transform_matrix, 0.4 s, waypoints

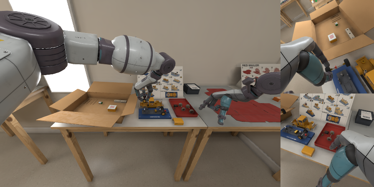R 680 -374 128, -17 42 -89, 98 7 -16, 85, tips 22 -13 152, 21 129 153, 9 54 93. L 803 -26 146, 10 -11 -99, -1 -99 11, 6, tips 22 -39 153, 24 -76 154, 9 -56 78. Base. Head 0 28. Camera 265 0 470, 88 0 -47, 0 -100 0
right matrix: 0.002 0.985 -0.173 0.680 0.906 0.071 0.418 -0.374 0.424 -0.158 -0.892 0.128; gripper: 0.085; thumb: 0.022 -0.013 0.152; index: 0.021 0.129 0.153; middle: 0.009 0.054 0.093
left matrix: 0.995 -0.006 0.095 0.803 0.004 -0.994 -0.108 -0.026 0.095 0.108 -0.990 0.146; gripper: 0.006; thumb: 0.022 -0.039 0.153; index: 0.024 -0.076 0.154; middle: 0.009 -0.056 0.078
base: 0.000 0.000 0.000
head: -0.001 0.488

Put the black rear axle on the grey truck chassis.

right matrix: 0.003 0.985 -0.173 0.681 0.906 0.071 0.418 -0.374 0.424 -0.158 -0.892 0.127; index: 0.022 0.129 0.153
left matrix: 0.995 0.003 0.096 0.797 0.016 -0.991 -0.133 -0.048 0.095 0.134 -0.986 0.081; gripper: 0.000; thumb: 0.023 -0.050 0.150; index: 0.025 -0.067 0.151
